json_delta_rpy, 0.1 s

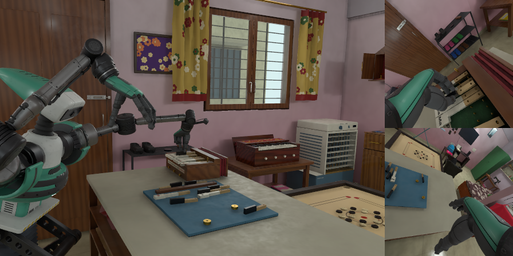R 482 -241 358, 0 0 -100, 100 0 0, 96, tips 15 -12 123, 21 106 124, 4 106 125, -13 107 122, -28 104 102. L 572 582 117, -3 0 -100, 45 -89 -1, 8, tips 16 -34 125, 25 -57 126, 6 -58 126, -10 -42 59, -21 -41 54. Base. Camera 694 -1095 466, -4 99 -13, 100 5 2

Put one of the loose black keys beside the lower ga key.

{"left": {"position": {"x": 0.0, "y": -0.4, "z": -1.6}, "grip": 0.00}}
